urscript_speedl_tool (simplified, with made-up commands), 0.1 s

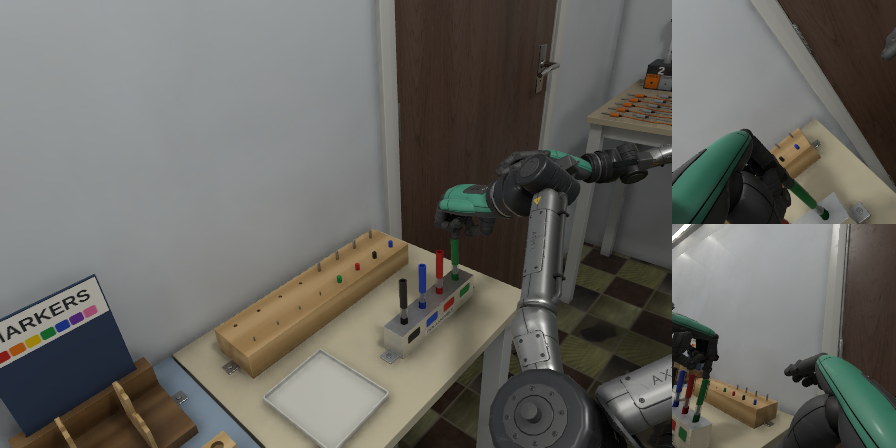R 330 469 854, -78 53 -34, -62 -70 35, 96, tips 15 -12 123, 21 106 124, 4 106 125, -13 107 122, -28 104 102. L 168 464 712, -17 96 22, 61 28 -74, 0, tips 21 -44 80, 16 -52 126, 6 -44 74, -10 -40 66, -22 -39 60. Base. Camera 610, -5 51 86, 100 10 0

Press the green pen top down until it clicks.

right: speedl(in_tool([0.000, 0.000, 0.000, 0.00, 0.00, 0.00]), a=5)
right: rq_move(0)
right: set_thumb([0.000, 0.000, 0.000])
right: set_index([0.000, 0.000, 0.000])
right: set_middle([0.000, 0.000, 0.000])
right: set_ring([0.000, 0.000, 0.000])
right: set_little([0.000, 0.000, 0.000])
left: speedl(in_tool([-0.003, -0.016, -0.066, 0.00, 0.00, 0.00]), a=5)
left: rq_move(255)
left: set_thumb([0.000, 0.000, 0.000])
left: set_index([0.000, 0.000, 0.000])
left: set_middle([0.000, 0.000, 0.000])
left: set_ring([0.000, 0.000, 0.000])
left: set_little([0.000, 0.000, 0.000])
set_base([0.000, 0.000, 0.00])
